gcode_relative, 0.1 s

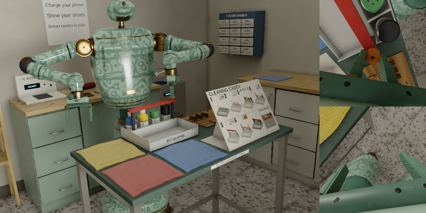R 272 -333 114, 16 -4 -99, -29 -96 0, 110. L 350 181 196, 1 2 -100, -91 41 -1, 29. Base. Camera 1879 -486 610, -90 35 -27, 37 93 -5

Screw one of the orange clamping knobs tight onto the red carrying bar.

T2 G91 G1 X0.0 Y0.0 Z0.0 A0.0 B0.1 C-4.5 S23.3
